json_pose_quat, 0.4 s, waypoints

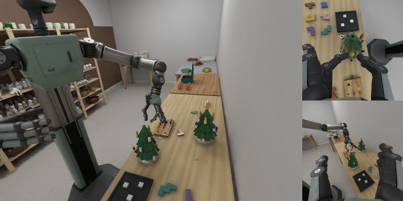R 535 -281 492, 22 97 -11, 97 -23 -3, 126, tips 0 -75 145, 23 74 147, 0 74 147, -23 74 147. L 580 172 242, 1 -57 -82, -100 -2 0, 21, tips 0 20 145, 23 -97 134, 0 -18 147, -23 -98 133. Base. Camera 1010 -387 688, -53 73 -42, 83 55 -9
{"right": {"position": [0.535, -0.281, 0.492], "rotation": [0.423, -0.591, -0.455, -0.514], "gripper": 0.126, "thumb": [0.000, -0.075, 0.145], "index": [0.023, 0.074, 0.147], "middle": [0.000, 0.074, 0.147], "ring": [-0.023, 0.074, 0.147]}, "left": {"position": [0.580, 0.172, 0.242], "rotation": [0.210, 0.681, -0.668, 0.214], "gripper": 0.021, "thumb": [0.000, 0.020, 0.145], "index": [0.023, -0.097, 0.134], "middle": [0.000, -0.018, 0.147], "ring": [-0.023, -0.098, 0.133]}, "base": [0.000, 0.000, 0.000]}

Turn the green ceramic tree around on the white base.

{"right": {"position": [0.534, -0.281, 0.492], "rotation": [0.423, -0.591, -0.456, -0.514]}, "left": {"position": [0.591, 0.148, 0.257], "rotation": [0.266, 0.519, -0.794, 0.172], "gripper": 0.031, "thumb": [0.000, 0.025, 0.145], "index": [0.023, -0.103, 0.129], "middle": [0.000, -0.024, 0.147], "ring": [-0.023, -0.102, 0.129]}}
